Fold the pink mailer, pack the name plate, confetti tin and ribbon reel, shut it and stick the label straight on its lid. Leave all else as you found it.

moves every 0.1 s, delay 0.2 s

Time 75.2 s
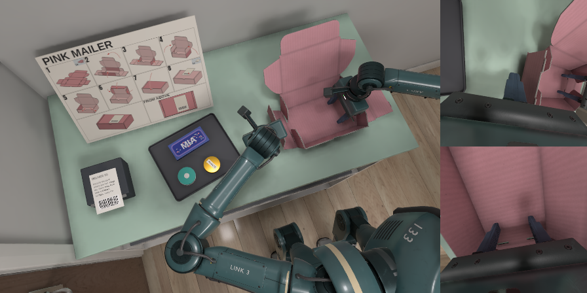C573 R595737356491600497466499594060e671677336 L536723334517587546588466533000e484685248

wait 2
R500499499499500500540
R501482500499500500540
R504467503501500497540
R510461505504500492534
R517466508505499486500
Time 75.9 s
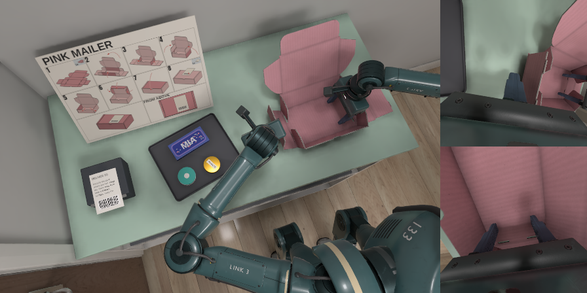C573 R596734356492600496466501594074e671675336 L536724334517587546588466533000e484685247

R522472511506499481500
R525483512506500481500
R525495511506500485496
R517505507504500491500
R506510502501500496486
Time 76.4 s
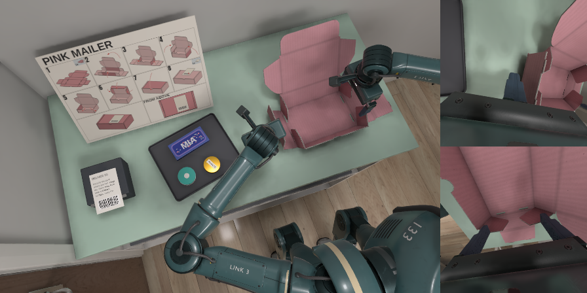C573 R605718361517598506465500594108e667663337 L536723334517587546588466533000e484685248

R500509499
R500506498500500500484
R501507499
R501506499499500500483
R501507498
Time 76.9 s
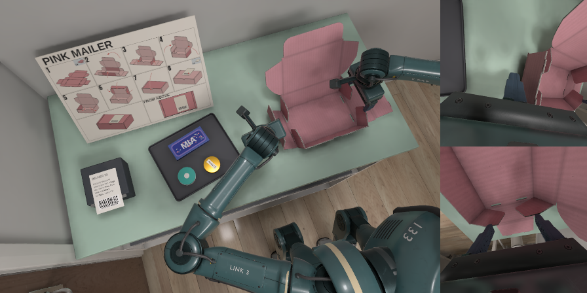C573 R609720362525596510465499594087e667663337 L536723334517587546588466533000e484685248

R500506498498500500483
R500507499
R500506499499500500483
R500507499
R500507498500499500482
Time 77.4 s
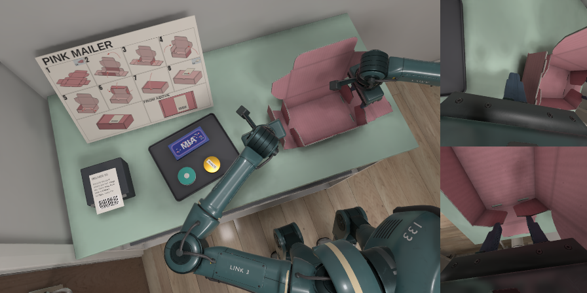C573 R609722362525596509466500594052e667664337 L536723334517587546588466533000e484685248

R500508499
R500508499500500501482
R500509500
R500509500500500500491
R500510500
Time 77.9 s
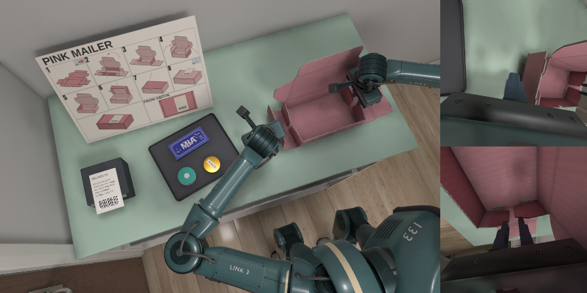C573 R610724361525596509465500594016e668665337 L536723334517587546588466533000e484685248

R499509500
hold
hold
R500507500
hold
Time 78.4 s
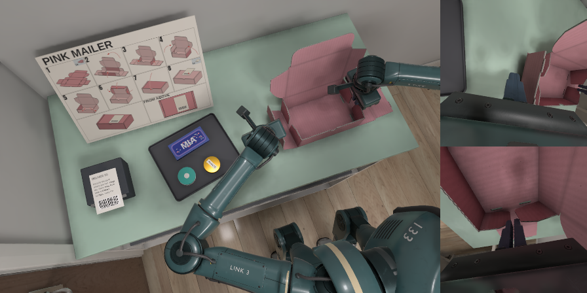C573 R610726361525596510465500594005e667666337 L536723334517587546588466533000e484685248

hold
hold
R499497499499498501540
R498487498499497501540
R497478499500495501540
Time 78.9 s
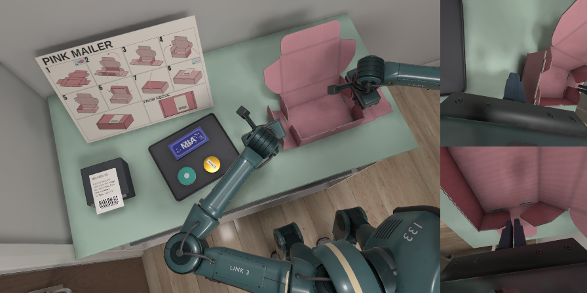C573 R610726361525596509465500594004e667666337 L536723334517587546588466533000e484685247

R496477500501494501540
R497486501500496500540
R499495500500499500540
R499499500500500500540
R500500500500500500540
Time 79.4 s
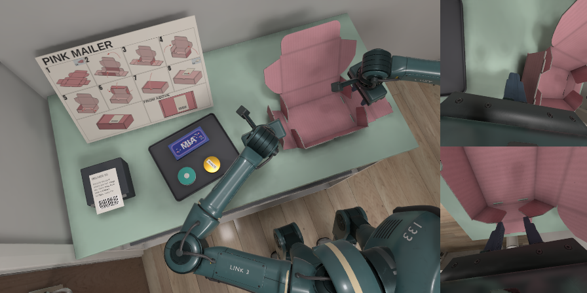C573 R608718361524597511458500591046e667662336 L536723334517587546588466533000e484685248

R500501500500500500540
R500501500500500500540
hold
L500500500
hold
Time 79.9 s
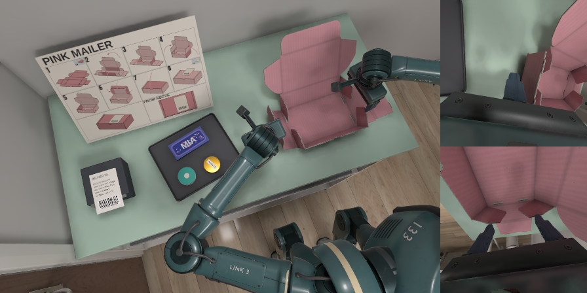C573 R608718361524597511458500591091e667662336 L536723334517587546588466533000e484685248

hold
hold
R500501500500500500496
R500506500
R500511500500500500485
R500509499
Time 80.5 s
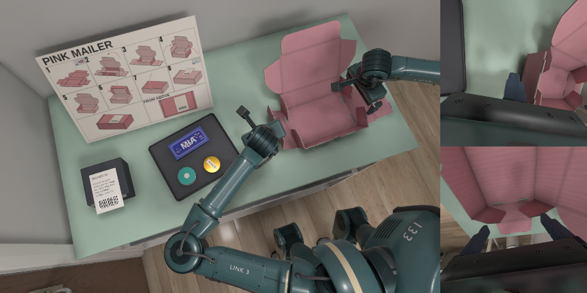C573 R608718361524597511458500591107e667662336 L536723334517587546588466533000e484685248

R500505499500500500484
R501505499
R501504499499500500483
R501505499
R501505499500500500483
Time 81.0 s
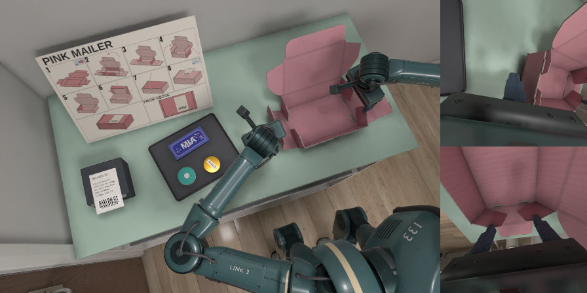C573 R608721361524597511458500591079e667663337 L536723334517587546588466533000e484685248

R501505499
R501505499500500500483
R500506499
R500507499499500500481
R500508499
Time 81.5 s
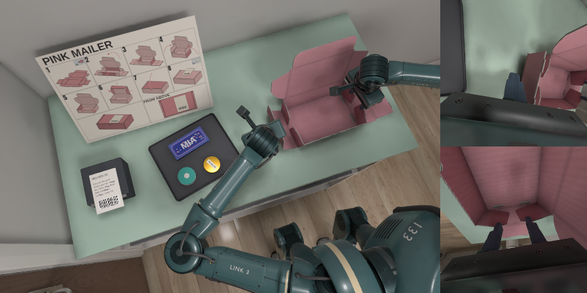C573 R609722360524596511457500591044e668664337 L536723334517587546588466533000e484685248

R500508500500500500483
R500508500
R500509500500500500491
R500510500
R501509500
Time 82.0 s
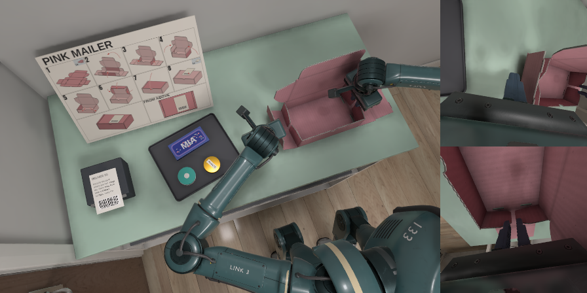C573 R609725360524596511457500590013e668665337 L536723334517587546588466533000e484685248

hold
R500508500
hold
hold
L506499502499501503516
L512497503497501507530
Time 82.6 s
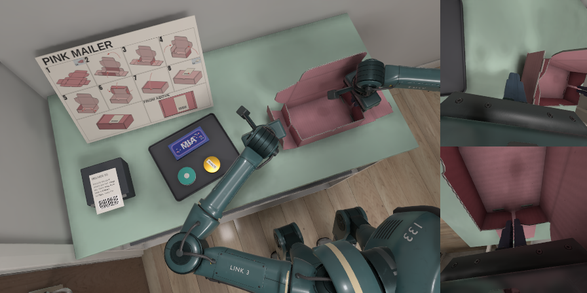C573 R609726360524596512457500590005e667666337 L536723334517587546588466533000e484685248

L516495505497500507500
L517494506498500504533
L518496507500500498500
L518499508503500493523
L518502509505500492500
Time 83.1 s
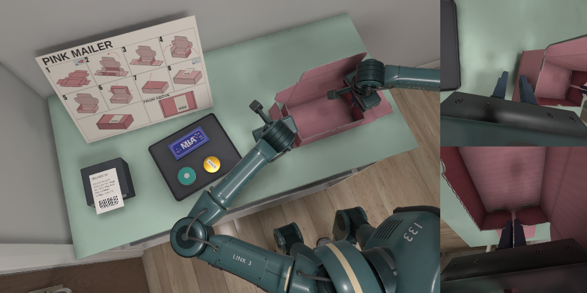C573 R609726360525596512457500590004e667666337 L542721335510590543591474533029e487686257

L519503512506499494500
L521502513506498497500
L521502513506497501497
L517505512506497504500
L513507511505498506495
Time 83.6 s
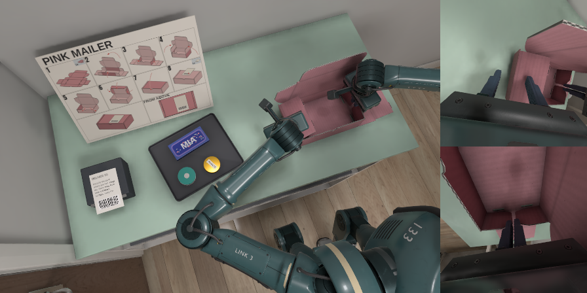C573 R609726360525596512457500590004e667666337 L552721340518584551587463532052e490689261

L510509509504498508500
L508510509503498510496
L505510507502498512500
R501508501 L501512506502498513500
L499513505502498514497
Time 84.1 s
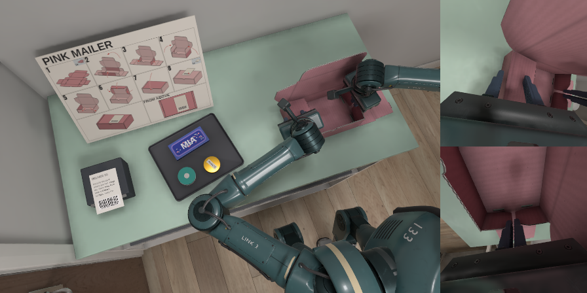C573 R608726360524596512457500590004e667666337 L559724345505581559590470532041e496693270

L497514504502499514492
L497514504501500513500
L497514504500500511492
L495511504500500508500
L495508503500500505490
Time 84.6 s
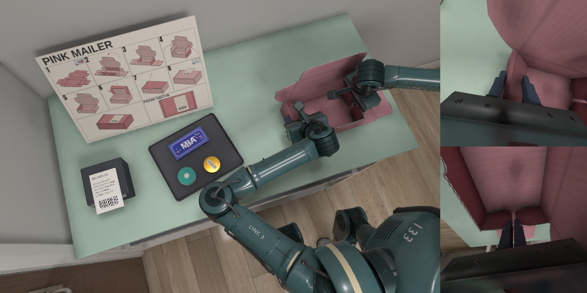C573 R608726360524596512457500590005e667666337 L559728347484576563594491534034e502694277

L494506503500500503500
L496503503500500501490
L495502502499500500482
L496500502
hold
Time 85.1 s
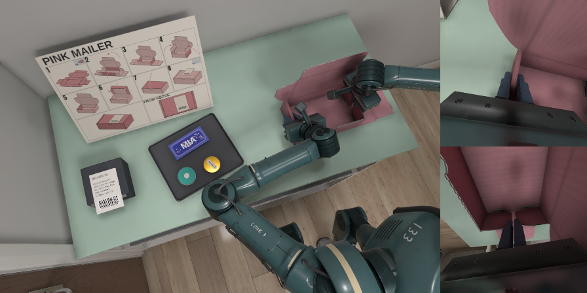C573 R608726360524596512457500590004e667666337 L557731348477574563594500534010e502695278

hold
L496501501
hold
L496502502499498501510
L496508506499499501500
L497515510499501501500
L499516508
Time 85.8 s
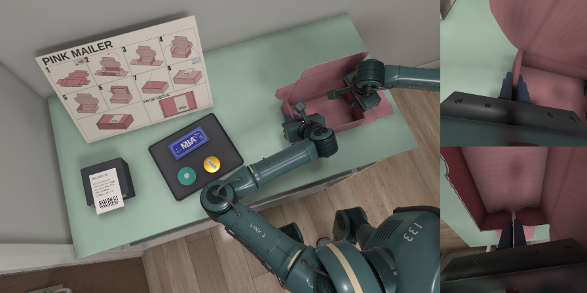C573 R608726360524596512457500590005e667666337 L557731348479574564595499532009e502694277

L500514503
L499513501500500500491
L499514501
hold
L497513501500499502493
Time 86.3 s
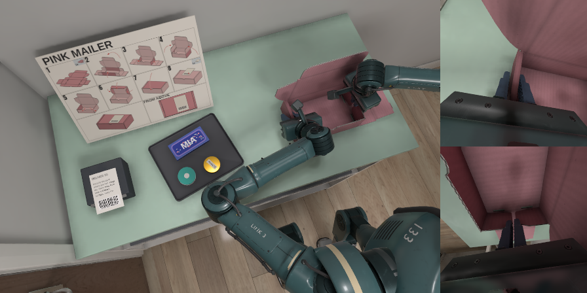C573 R608726360524596512457499590004e667666337 L556734351480574564595499531019e502695277

hold
L499513502500500501500
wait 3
L499513501500500502516
L498513501498500508500
L496513501496500513520
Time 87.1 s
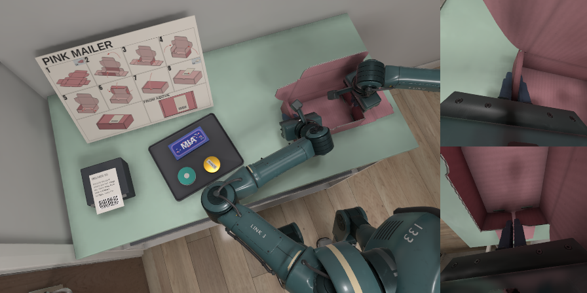C573 R608726360524596512457499590004e667666337 L556734351480575564595499531009e502695277

L496512501497500514500
L497512501498499513500
L498512502e508499508
L500511503501499503500
L503503503505499492500
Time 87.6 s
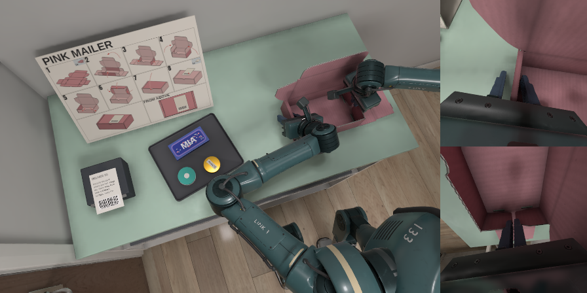C573 R608726360524596512457499590004e667666337 L554735350469575559594517529031e505694281

L505495504508498484500
L503493503507498488500
L500495502504499495500
hold
L499500501
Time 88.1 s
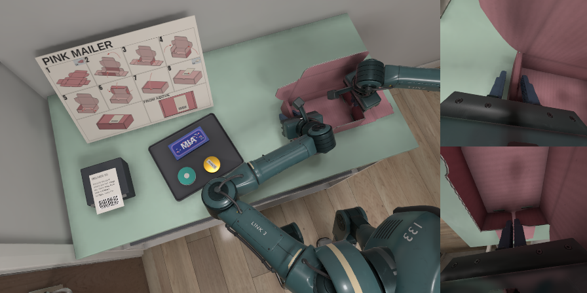C573 R608726360524596512457500590004e667666337 L556733351479575563595501531031e502693278

hold
L500501501500500501484
L499500501
L498499501500500500474
L498496501
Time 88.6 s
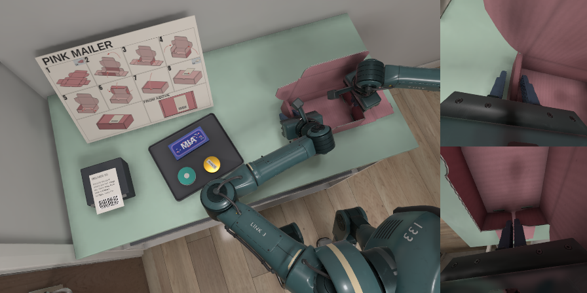C573 R609726360524596511457500590004e667666337 L556733351480574564595500531026e502693278

L499495501
L500495501
hold
hold
hold
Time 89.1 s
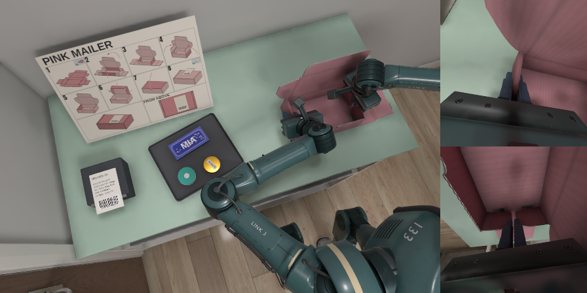C573 R609726360524596511457500590005e667666337 L556731351478574563595502531009e502692278

L500506501
L500513501500501498500
L500516501
L500514501
L500516501
L500517501
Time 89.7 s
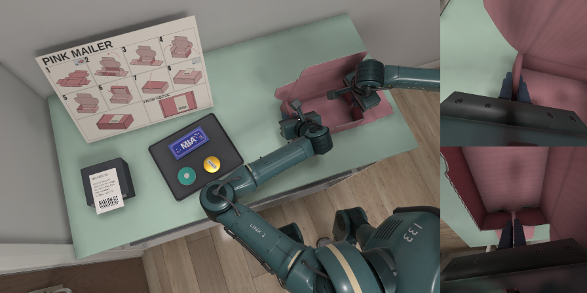C573 R608726360524596512457500590004e667666337 L555733351480574564595499530008e501693277

L500518501
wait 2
L500518501499501500510
L500518501499501500503
L500514502500500501500
L499512502
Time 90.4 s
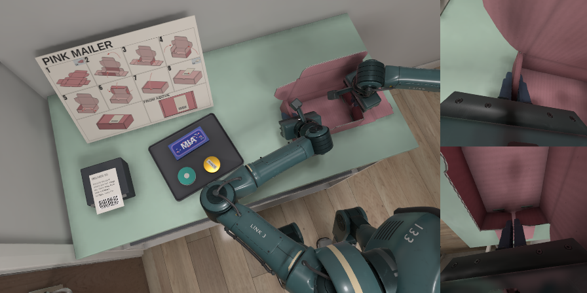C573 R608726360524596512457499590004e667666337 L555734351481575564595499530013e501694277

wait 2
L499509502
L498506502
hold
L498506502502499502494
L498506502502499502495
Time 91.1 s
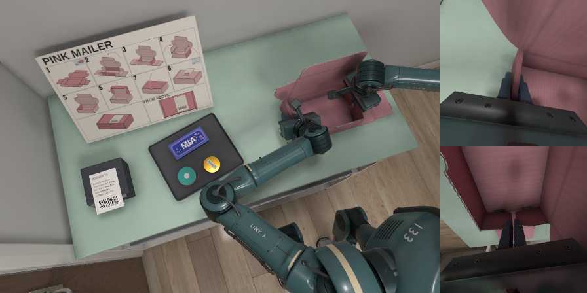C573 R609726360524596512457500590004e667666337 L556735351482576563596499529012e501693277

hold
hold
L499507501
hold
hold
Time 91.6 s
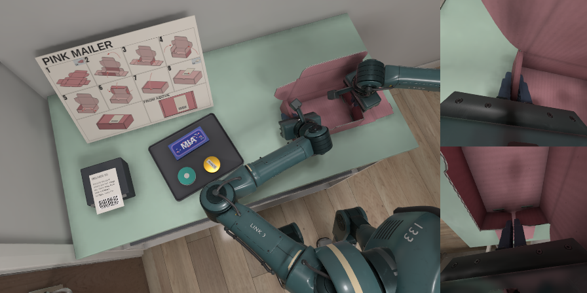C573 R609726360524596512457500590004e667666337 L555734351481575563596499530010e501693277

L499507501501500501497
L499507501501500501497
L499507501501500501497
L499507501501500501497
L499507501501500501497
L499507501501500501497
L499507501501500501497
L499507501501500501497
L499507501501500501497
L499507501501500501497
L499509501501500501497
L499510501501500501504
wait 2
L499510501
hold
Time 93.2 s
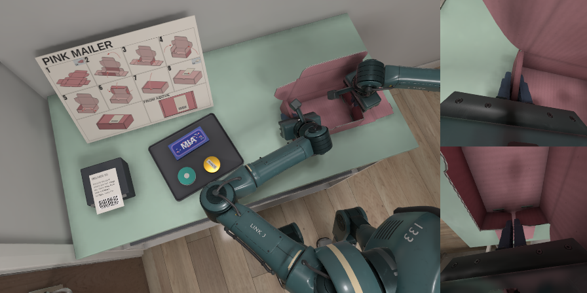C573 R609726360524596512457500590004e667666337 L555735351481575563595499530013e501693277

L499511501501500501497
L499512501
L499513501
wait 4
L499505501501499502503
L499499501501499502497
L499495501501499502496
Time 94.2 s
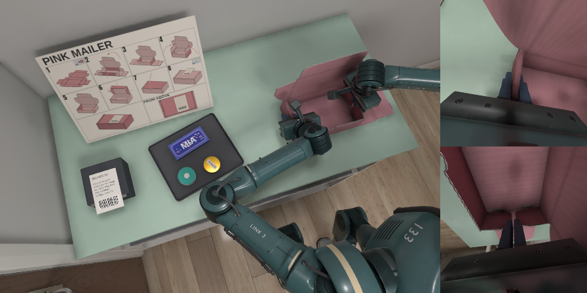C573 R609726360524596512457499590004e667666337 L556735351482575563596498529011e501694277

L499494502
hold
hold
hold
L499504501502500500496
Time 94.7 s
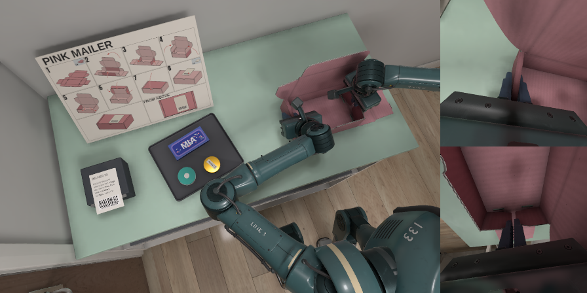C573 R609726360524596512457500590004e667666337 L555733351480575562595501530009e502693278

L499508501
L499511501502500500495
L499511501
L499512501501500501500
L499514501
hold
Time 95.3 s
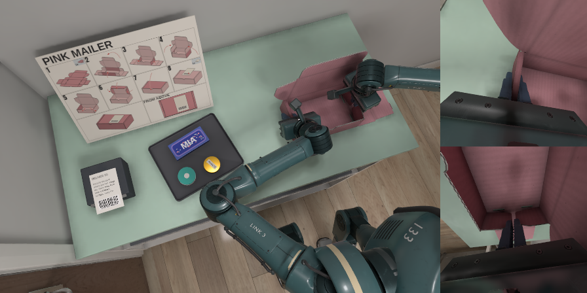C573 R608726360524596512457499590004e667666337 L555734351481575563595499530009e501693277

hold
L500510501
L500505501501500501510
L500502501501500501505
L500499501
L500499501
hold
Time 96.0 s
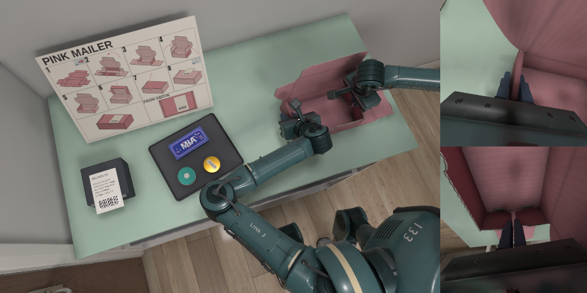C573 R608726360524596512457500590004e667666337 L555734351481575563595499530014e501693277

hold
hold
hold
L500501501500500500496
hold
hold
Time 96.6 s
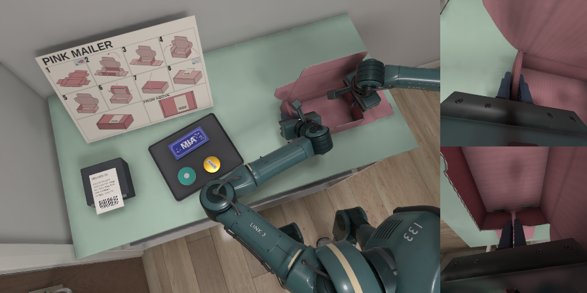C573 R608726360524596512457500590004e667666337 L555734351480574564595500530014e501693277

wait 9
L500500500
hold
hold
hold
L500506500
L500510500
L500513500
L500515500
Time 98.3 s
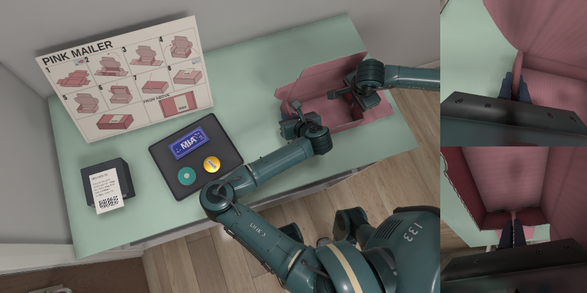C573 R608726360524596512457500590004e667666337 L555734351480574564595499530010e501693277

L500515500
hold
hold
hold
L499513501501500501495
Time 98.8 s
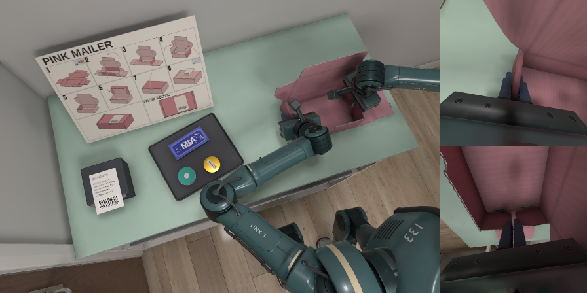C573 R608726360524596512457499590004e667666337 L555735351481575563595499530010e501693277

hold
hold
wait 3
L500513501501500501510
L500513501501500501504
hold
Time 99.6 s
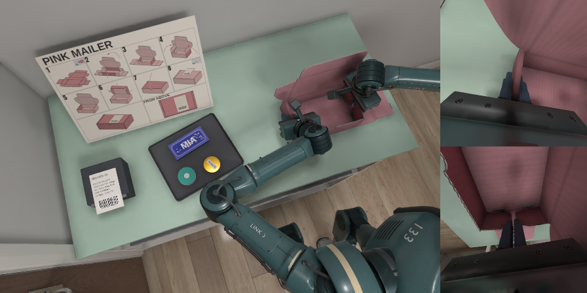C573 R609726360524596512457499590004e667666337 L555735351481575563595499530009e501693277

L499512501502500502500
hold
hold
L499507501502500502497
L499503501
R500504501499503501500 L500499501
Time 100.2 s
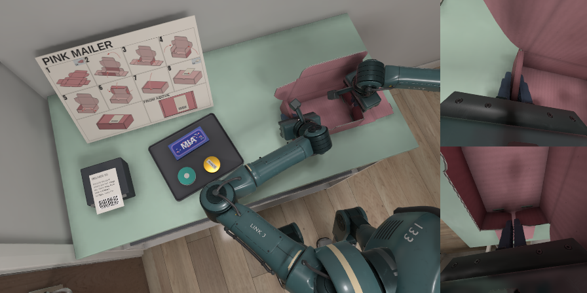C573 R609726360524596512457499590004e667666337 L555735351481576563595499530010e501693277

R500501501499505501500 L500497501
R500500501 L500497501
hold
hold
hold
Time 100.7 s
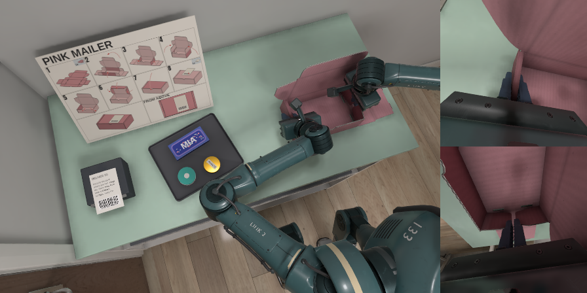C573 R609726360524597510461500592004e667666337 L555734351481575563595500530010e501693277

hold
hold
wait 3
L499505500
L499509500
L500512499
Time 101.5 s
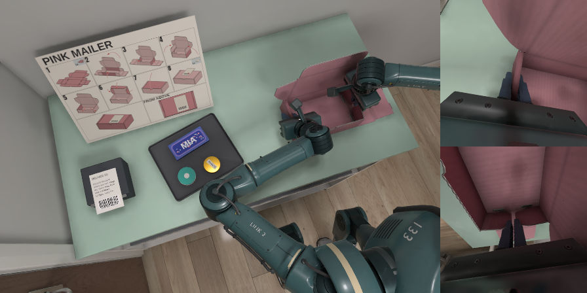C573 R608726360524597510461500592004e667666337 L555734351480575564595500530010e501693277

L500515499
hold
hold
hold
L499513500
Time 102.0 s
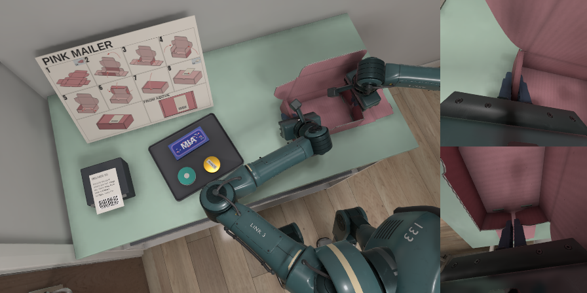C573 R609726360524597510461500592005e667666337 L555735351481575563595499530010e501693277

L499513500501500501495
hold
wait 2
L499513500501500502510
L499513500501500502504
hold
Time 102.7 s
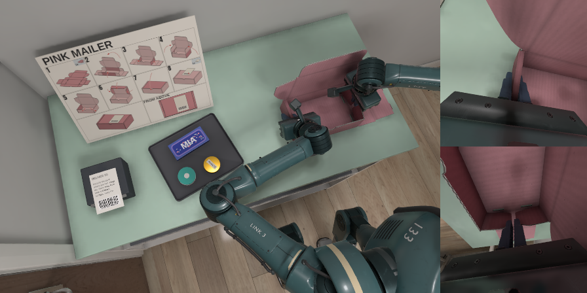C573 R609726360524597510461500592004e667666337 L555735351481575563595499530009e501693277

L499513500
L499514500
hold
L499514500
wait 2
L499507500502499504503
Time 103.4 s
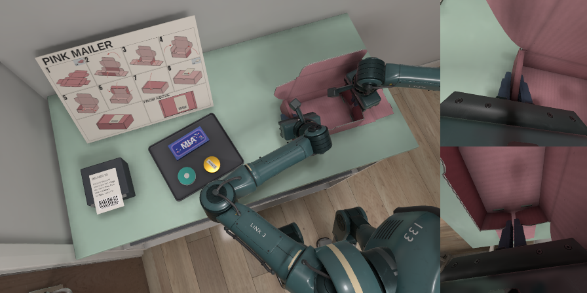C573 R609726360524597510461500592005e667666337 L555735351481576562596499530013e501693277

L498501500501499508505
L498497500499500513500
L499495501498500516500
L499496501500499512500
hold
